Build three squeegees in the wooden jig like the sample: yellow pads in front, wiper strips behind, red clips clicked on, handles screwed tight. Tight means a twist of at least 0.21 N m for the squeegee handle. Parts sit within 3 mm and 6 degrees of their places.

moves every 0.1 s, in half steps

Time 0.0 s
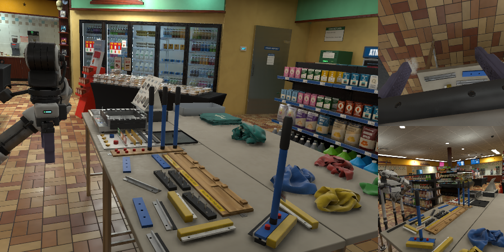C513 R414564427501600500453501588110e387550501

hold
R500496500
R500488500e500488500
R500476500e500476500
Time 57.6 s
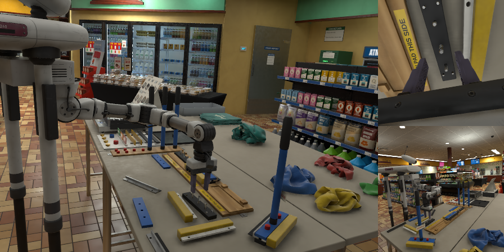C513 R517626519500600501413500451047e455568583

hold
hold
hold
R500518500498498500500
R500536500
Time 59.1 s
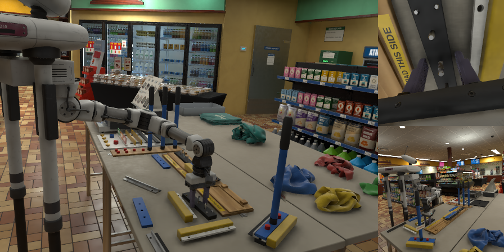C513 R518640518500600500413500450047e454575582

hold
R500500500500500500460
R500500500500500500490
R500500500500500500490
R500500500500500500490
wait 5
R500480500
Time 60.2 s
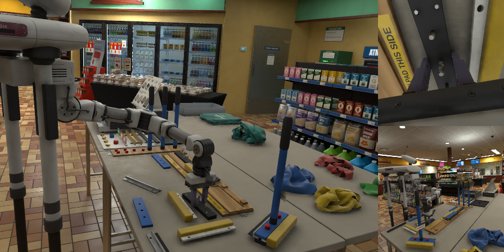C513 R517640518500600500413500450037e454575582

R502458502
R507434505
R518426513500502500500
R544430529500504502500e509468495
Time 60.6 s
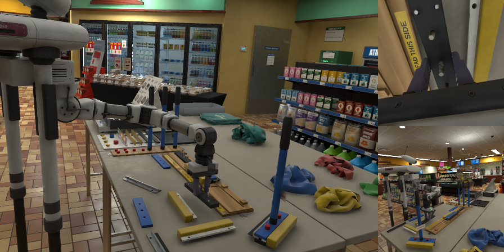C513 R520627520500600500413500451037e455569582

R572444545500506502500
R589468556500508500500
R594492560500510498500
R587518555500508498500
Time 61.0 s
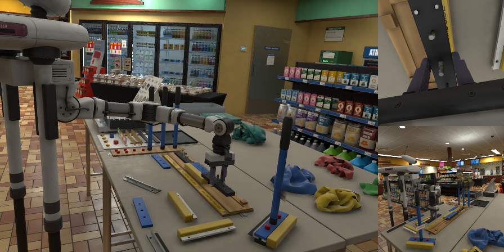C513 R537622531499600499410499456037e459565577

R574534547500508500500
R548544531
R526544516
R509530505
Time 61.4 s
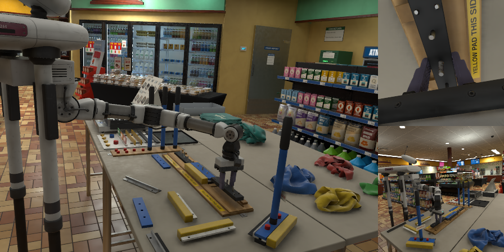C513 R546630537499600499409499459037e463567570

hold
hold
R500500500
R500502500
R502514498502502498500
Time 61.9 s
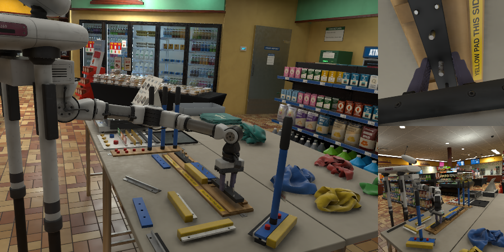C513 R546631537500600499409499459037e463567570

R503526496
R503528494
R500524498
R500520500
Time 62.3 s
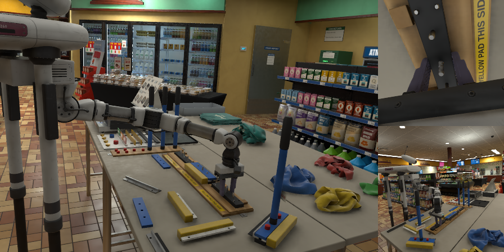C513 R547636536500600500409500459037e463570568

R500518502
hold
R500508500
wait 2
R500504500500500500510
R500500500
hold
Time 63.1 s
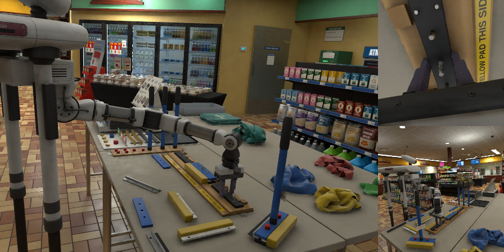C513 R547637536500600500409500459037e463570568

hold
hold
R500496500
R500480500
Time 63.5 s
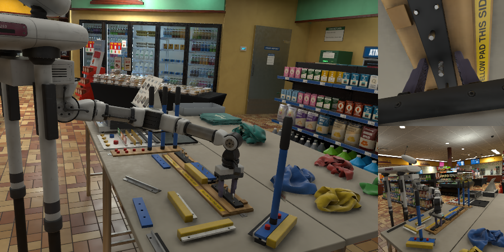C513 R547637536500600500409500459047e463570568

R500460498500502500500
R496442489500508500500
R486438472500518500493
R474450446500538500500
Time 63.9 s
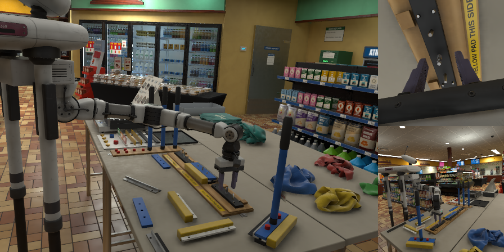C513 R546627534501600500406501465047e463565570

R463470422500554502500
R457486407500564502500
R454496404500566500500e506508485
R454500404498568500500e507508483
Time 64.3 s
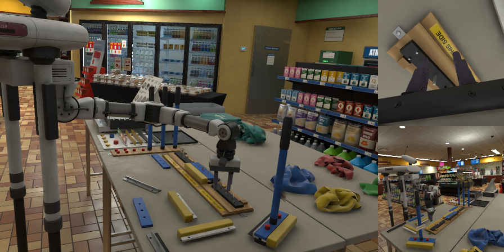C513 R537623516501600501400501506040e464564568

R454500404498568502500e512502473
R454500404500568502500e515498466
R454500404500566500500e516502462
R454502404500566500500
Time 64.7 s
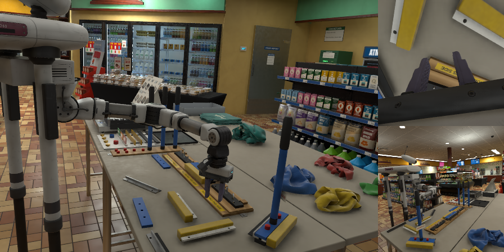C513 R528623497501600500414500551040e467564562

R455502406500566502500
R457506411500562502500
R461508419500556500500
R469516439500544500500
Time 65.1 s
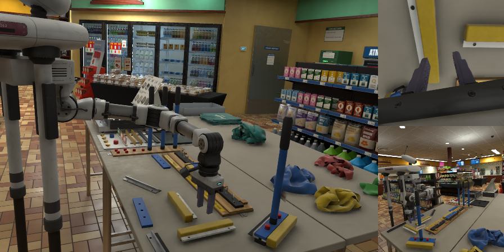C513 R519624478501600501444500583040e470564553

R478520458500530500500
R489516478500516500500
hold
hold
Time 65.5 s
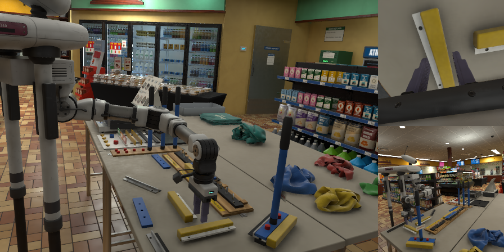C513 R517627473501600501457500590040e471565549

hold
R504514499498498502500
R507530495
R505544495498498502500
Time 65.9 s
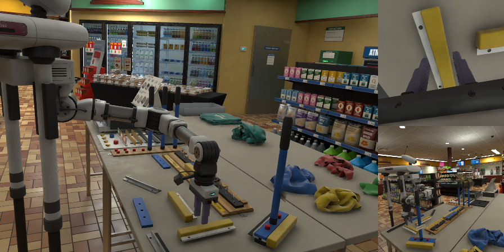C513 R517629472500600500456500590040e470566549

R500546498
R500540500
R500530500
hold
